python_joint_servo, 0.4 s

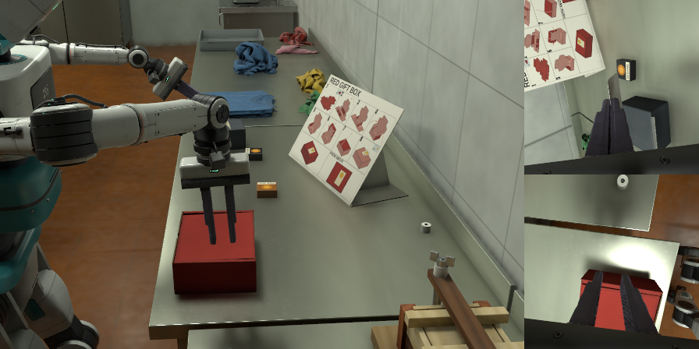R joints 109 44 -111 96 -80 79 -36, 504 -236 162, 7 -1 -100, -99 8 -7, 28. L joints 101 103 -106 100 87 -33 -91, 500 591 189, 79 3 -62, -62 -2 -79, 0. Torso joints 366. Base. Camera 463 -1291 750, 10 91 -40, 99 -12 -1
right.servo_j([1.908, 0.770, -1.943, 1.678, -1.399, 1.379, -0.636])
right.gripper.move(0.028)
left.servo_j([1.756, 1.800, -1.844, 1.741, 1.526, -0.583, -1.594])
left.gripper.move(0.000)
torso.move(0.366)
base.move(0.000, 0.000, 0.000)

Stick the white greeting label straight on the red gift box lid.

right.servo_j([1.911, 0.770, -1.941, 1.677, -1.397, 1.383, -0.637])
left.servo_j([1.745, 1.723, -1.834, 1.994, 1.127, -0.657, -1.074])
torso.move(0.364)
